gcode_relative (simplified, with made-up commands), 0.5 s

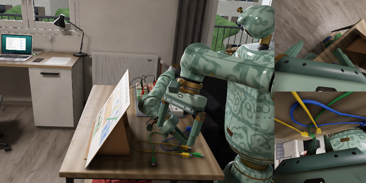R 388 81 41, -74 23 -63, -30 -95 0, 23. L 503 344 237, 20 15 -97, 57 -82 -1, 110. Base. Camera 662 932 582, -7 -93 -36, -100 5 6

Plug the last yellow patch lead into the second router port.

T1 G91 G1 X-0.7 Y-0.4 Z-23.8 A0.0 B0.1 C-0.2 S23.5
